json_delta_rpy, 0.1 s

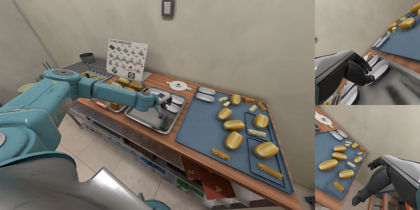R 482 -299 271, 0 0 -100, 100 0 0, 96, tips 15 -12 123, 21 106 124, 4 106 125. L 572 228 57, 37 -5 -93, -92 12 -38, 14, tips 15 -32 124, 21 -61 125, 4 -62 126. Base. Head 32 44. Camera 159 43 494, 61 38 -69, 52 -85 0

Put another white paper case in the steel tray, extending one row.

{"left": {"position": {"x": 5.1, "y": 15.2, "z": 12.1}, "rotation": {"roll": 0.1, "pitch": -0.1, "yaw": 1.8}}}
